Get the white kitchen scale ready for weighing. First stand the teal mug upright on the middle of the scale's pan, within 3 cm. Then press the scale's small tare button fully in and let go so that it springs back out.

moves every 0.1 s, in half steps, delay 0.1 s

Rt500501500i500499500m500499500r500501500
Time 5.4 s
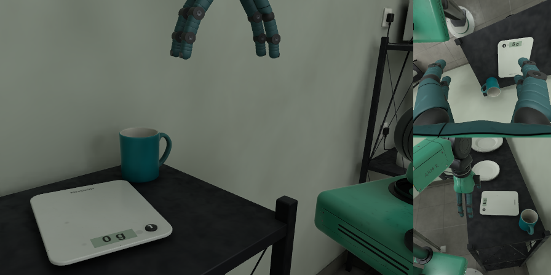C517 R508511393500600500410500456126t518426647i518574647m482574647r482426647e583452402

R495502507500504500500t500512500i500488500m500488500r500512500
R488506514500510500500
R475514529500516500500t500510499i500490499m500490499r500510499
R463522543500522500500t500502501i500495501m500495501r500505501
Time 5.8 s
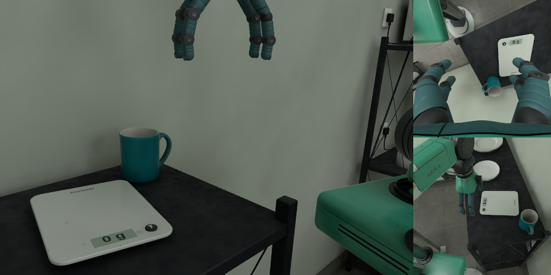C517 R507512395500600500408500460109t518437647i518562647m482562647r482438647e582452402

R449530561500526500500t500513502i500478502m500478502r500522502
R439534574500528500500t500499500i500499500m500499500r500501500
R435538579500526500500t500499499
R434540583502526501500i500510498m500510498r500490498
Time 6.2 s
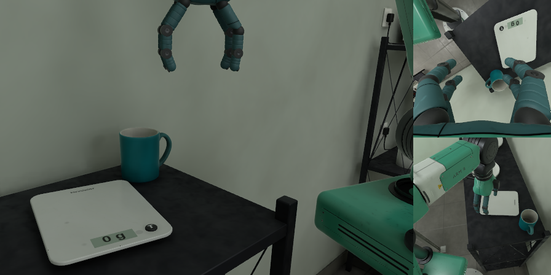C517 R496518407500600500403500477093t518443648i518552648m482552648r482448648e573455405

R432542582502526501500
R432542582502528501500
R435544579500528500500
R435546579499526502500
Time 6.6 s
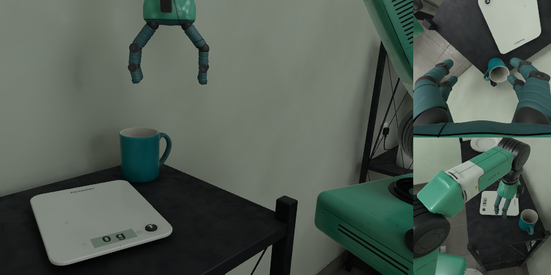C517 R482527424501600500400501496103t518440647i518559647m482559647r482441647e558461411

R437552576501526503500
R438556576502526501500
R449560561502524501500
R462562545500522500500
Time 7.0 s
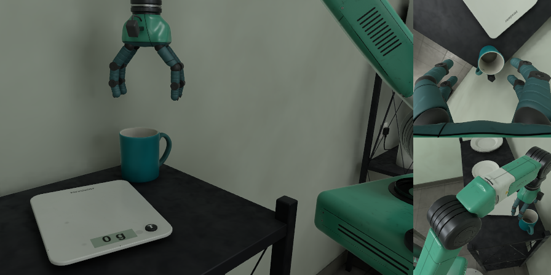C517 R469537439500600500401500515104t518440647i518559647m482559647r482441647e544472419

R479554524500516500500
R492544510
R499526502501502503500
hold
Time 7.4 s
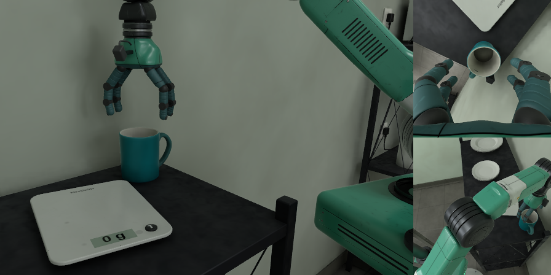C517 R465548444501600500403501524104t518440647i518559647m482559647r482441647e537478423

hold
hold
hold
R499512502i500501500m500501500r500499500
R497528503
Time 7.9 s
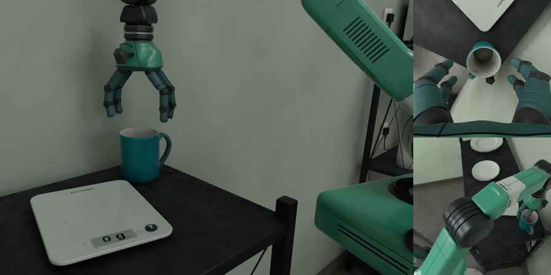C517 R466548444500600500403500524104t518440647i518559647m482559647r482441647e538478423

R496550505
R496564505t500505500i500495500m500495500r500505500
R498568506i500495500m500495500
R498564504i500495500m500495500
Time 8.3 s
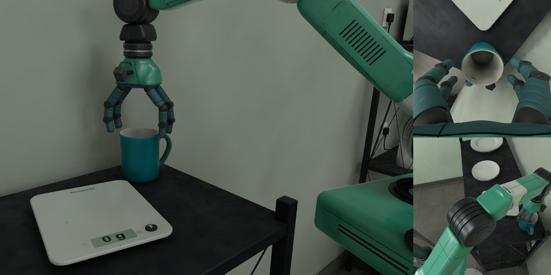C517 R465559445500600500403500524100t518442647i518558647m482558647r482442647e536480424

R500550500t500502500i500495500m500495500r500505500
R500532500i500495500m500495500r500505500
R501516498t500502500i500495500m500495500r500505500
Rt500503500i500495500m500495500r500505500
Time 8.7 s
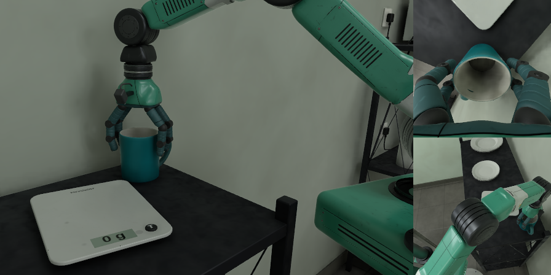C517 R465568445500600500403500524091t518445647i518552647m482552647r482448647e534482425

R500500500t500504500i500495500m500495500r500505500
Rt500504500i500495500m500495500r500505500
Rt500504500i500495500m500495500r500505500
Rt500504500i500495500m500495500r500505500
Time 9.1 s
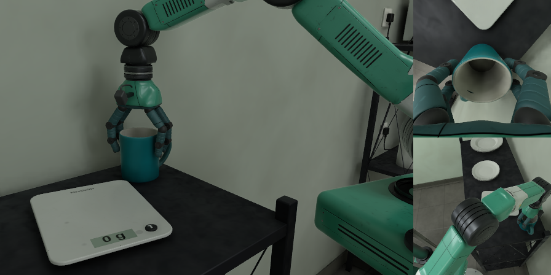C517 R465568445500600500403500524081t518450647i518546647m482547647r482453647e534482425

Rt500504500i500495500m500499500r500501500
Rt500504500i500501500m500501500r500501500
Rt500500499i500498500m500498500r500502500
Rt500512499i500480498m500479498r500520498
Rt500524497i500462492m500462492r500537493
Rt500533493i500452484m500452485r500548485
Ri500454485
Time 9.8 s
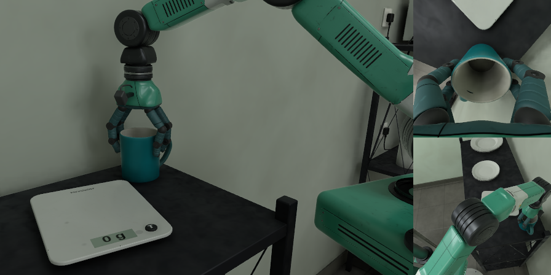C517 R465568445500600500403500524073t519454647i518543647m482543647r482455646e534482425

hold
Rm500454486r500547486
R500492500
R500480500
R499464497
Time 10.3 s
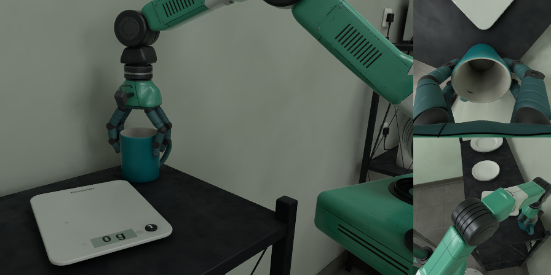C517 R465568445500600500403500524071t519455646i518542646m482543646r482456646e534482425

R499448493
R498446488
R498456484
R497474486
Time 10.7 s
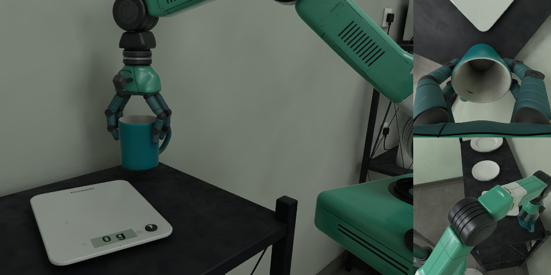C517 R465561444500600500403500524071t519455646i518542646m482543646r482456646e536480424

R497488492
hold
hold
R498498488
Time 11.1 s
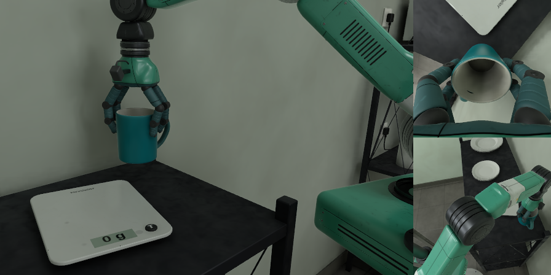C517 R464556442500600500403500524071t519455646i518542646m482543646r482456646e536480423

R495496476
R488494456
R481492440
R477490419
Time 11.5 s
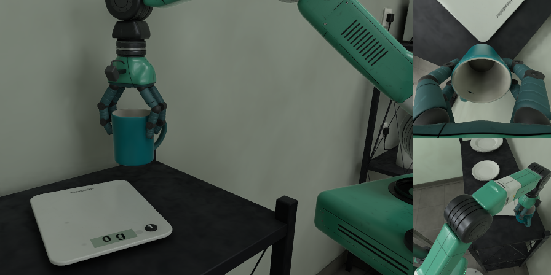C517 R462556436500600500403500524071t519455646i518542646m482543646r482456646e535480421

R473488407
R472488400
R471490397
R472496400501500498500
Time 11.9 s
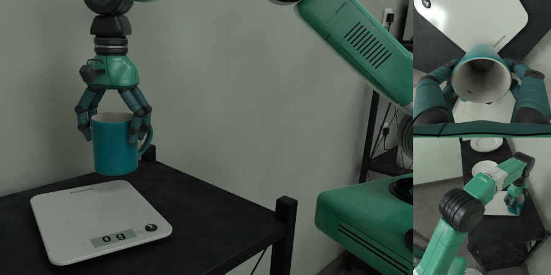C517 R457554417500600500403500524071t519455646i518542646m482543646r482456646e532481412

R472506404
R477522424
R485536446
R494538474
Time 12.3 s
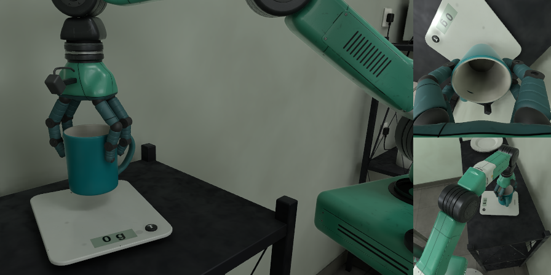C517 R452556400501600501403500524071t519455646i518542646m482543646r482456646e527487402

R497532490499500502500
R500522500
R502516501
hold
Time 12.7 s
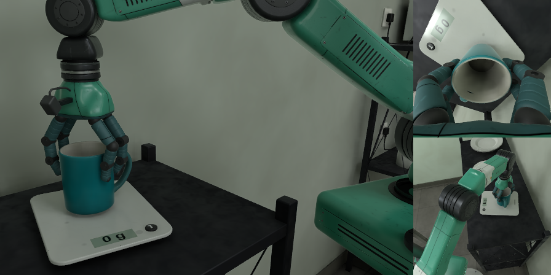C517 R451563397500600501403500524071t519455646i518542646m482543646r482456646e526489401

hold
R500502500t499524496i501464491m501464491r501537491
Rt500508500i500487499m500487499r500513499
Rt500499500i500501500m500501500r500499500
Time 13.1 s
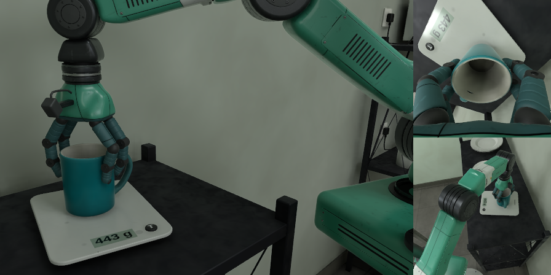C517 R451563397500600500403500524072t519455646i518543646m482543646r482456646e526488401

Rt500497500i500503500m500503500r500497500
Rt500496500i500505500m500504500r500496500
Rt500495500i500507500m500506500r500495500
Rt499497500
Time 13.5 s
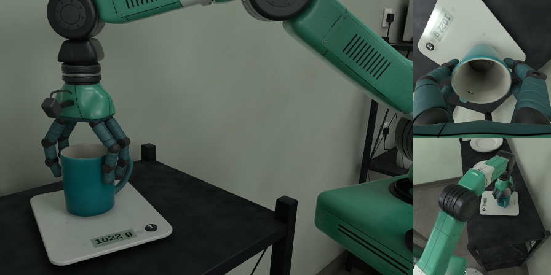C517 R451564397500600500403500524080t519451646i518547647m482547646r482452646e526489401

Rt499499500i500503500m500503500r500498500
R500498500t499496500i500505500m500505500r500496500
R500486500t500486500i500513500m500514500r500487500
R500468500t500487500m500513500r500487500
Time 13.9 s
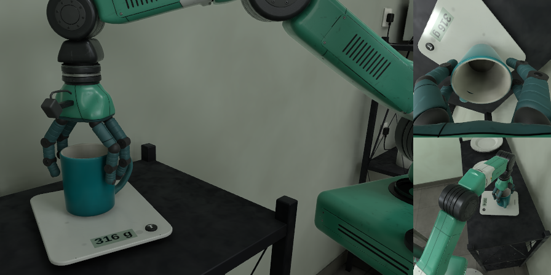C517 R451563397500600500403500524090t518447646i518553647m482553647r482448646e526489401

R500440500t500492500
R508422497
R532424481
R560442464i500501500
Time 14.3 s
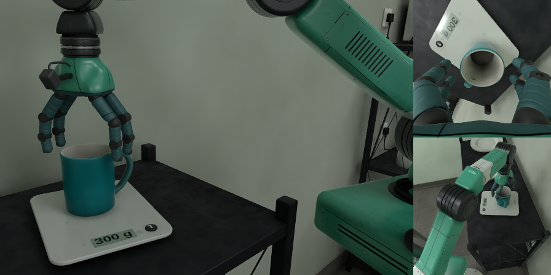C517 R452551397500600500403500524112t518436647i518563647m482564647r482436647e527487401

R584472452
R593500447
R592516449
R582516454
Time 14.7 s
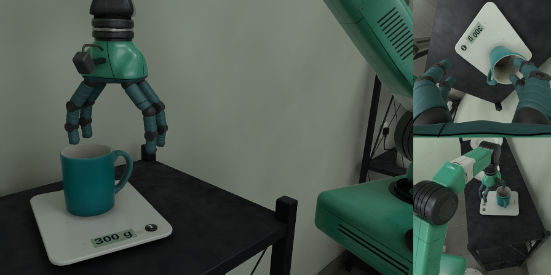C517 R469547387500600501403499524113t518436646i518564647m482564647r482436646e541473397

R562512465
R541508478
R519504491
hold
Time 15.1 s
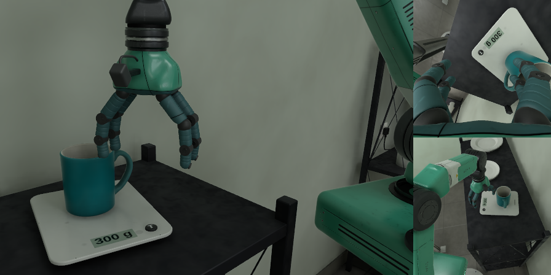C517 R481549381500600501403499524113t518436646i518564647m482564647r482436646e552466394

hold
R500500500
hold
Rt500506502i500497501m500498501r500502501
Rt500529508i500485506m500485506r500515506
Rt500557507i500468509m500468509r500529509
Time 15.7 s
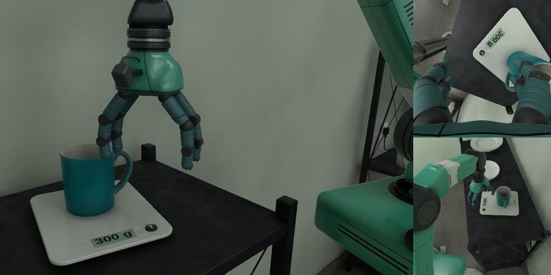C517 R481549381500600500403500524108t518439648i518563647m482563647r482437647e552465394

Rt500577494i500458508m500458508r500547508
Rt500575478i500460504m500461504r500539504
Rt500552475i500468499m500468499r500531499
Rt500525484i500484499m500483499r500513499
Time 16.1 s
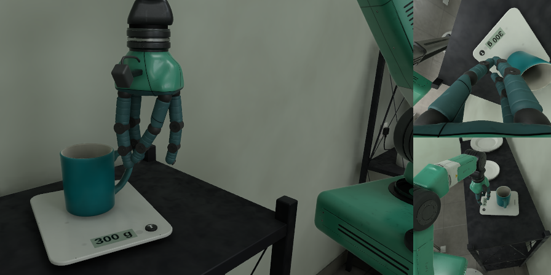C517 R481549381500600500403500524000t518520645i518528657m482522657r482480656e552465394

Rt499512492i500488499m500492498r500506499
Rt497504496i500475491m500488491r500506493
Rt490490501i500474475m500495476r500506476
Rt485480502i500481458m500500461r500500460
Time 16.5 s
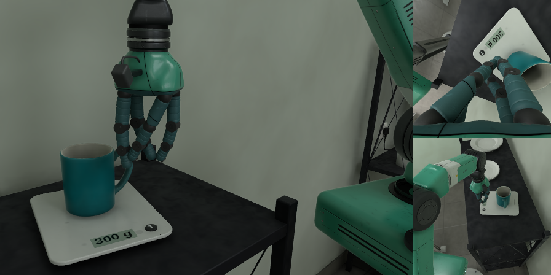C517 R481549381500600500403500524000t517520645i518527656m482504651r482492652e552465394

Rt487478503i500486457m500507461r500498463
Rt492486501r500497474
Rt496494499i500504491r500498491
Rt498499499i500502497r500497497
